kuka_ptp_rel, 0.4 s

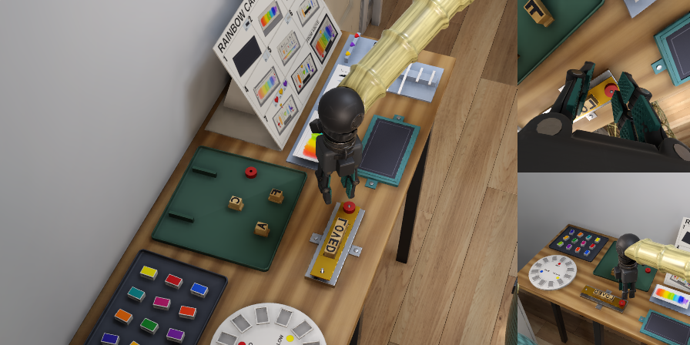R joints 128 29 63 117 117 71 118, 601 -14 75, 0 -1 -100, -68 -74 0, 37. Torso joints 474. Camera 130 1000 1472, 35 -53 -77, -86 -51 -3

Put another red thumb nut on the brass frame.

PTP_REL {A1 -5.26, A2 0.01, A3 3.84, A4 -6.02, A5 -2.43, A6 4.26, A7 -37.05}
